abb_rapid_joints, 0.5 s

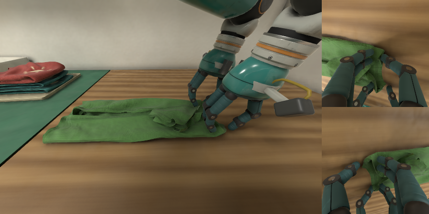R joints 85 67 -83 130 70 -64 -7, 376 -132 25, 11 19 -97, -6 98 19, 39, tips 0 -45 145, 12 12 147, -12 10 147. L joints 103 -4 -81 40 -97 92 -22, 484 -123 21, -1 22 -98, 5 -97 -22, 16, tips 0 20 145, 12 -12 147, -12 -14 147. Torso joints 447. Base. Head 0 36. Camera 192 0 205, 81 0 -58, 0 -100 0
T_ROB_R: MoveAbsJ [85.0,66.9,-82.7,130.0,70.2,-63.6,-7.1], vmax, fine, tool0;
T_ROB_R: g_MoveTo 39.0;
T_ROB_R: Set_thumb [0.0,-45.1,145.2];
T_ROB_R: Set_index [11.5,11.6,147.0];
T_ROB_R: Set_middle [-11.5,10.4,147.2];
T_ROB_L: MoveAbsJ [103.5,-3.7,-80.5,39.9,-97.2,91.6,-22.0], vmax, fine, tool0;
T_ROB_L: g_MoveTo 16.2;
T_ROB_L: Set_thumb [0.0,20.5,145.1];
T_ROB_L: Set_index [11.5,-11.7,147.2];
T_ROB_L: Set_middle [-11.5,-13.9,146.9];
Set_torso [447.2];
Set_base [0.0,0.0,0.0];
Set_head [0.1,35.6];

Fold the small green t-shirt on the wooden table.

T_ROB_R: MoveAbsJ [83.8,66.8,-82.6,129.6,69.7,-61.5,-7.5], vmax, fine, tool0;
T_ROB_R: g_MoveTo 20.1;
T_ROB_R: Set_thumb [0.0,-45.3,145.7];
T_ROB_R: Set_index [11.5,1.8,146.6];
T_ROB_R: Set_middle [-11.5,0.2,146.8];
T_ROB_L: MoveAbsJ [103.4,-3.2,-80.7,40.6,-97.3,92.0,-21.8], vmax, fine, tool0;
T_ROB_L: g_MoveTo 0.0;
T_ROB_L: Set_thumb [0.0,11.7,145.8];
T_ROB_L: Set_index [11.5,-0.2,147.1];
T_ROB_L: Set_middle [-11.5,-4.7,147.0];
Set_head [0.2,35.5];
